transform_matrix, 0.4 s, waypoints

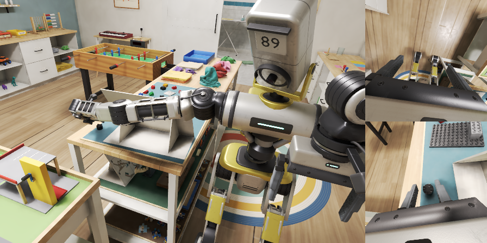R -82 -809 63, -69 -15 -70, -22 97 1, 43. L 398 67 347, 0 0 -100, 0 -100 0, 110. Base. Camera 746 -66 667, -82 -27 -50, -34 94 5
right matrix: -0.686 -0.223 -0.693 -0.082 -0.162 0.975 -0.154 -0.809 0.709 0.007 -0.705 0.063; gripper: 0.043
left matrix: 1.000 0.000 0.000 0.398 0.000 -1.000 -0.001 0.067 0.000 0.001 -1.000 0.347; gripper: 0.110
base: 0.000 0.000 0.000

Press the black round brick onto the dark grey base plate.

right matrix: -0.687 -0.223 -0.692 -0.083 -0.161 0.975 -0.153 -0.809 0.709 0.006 -0.705 0.060
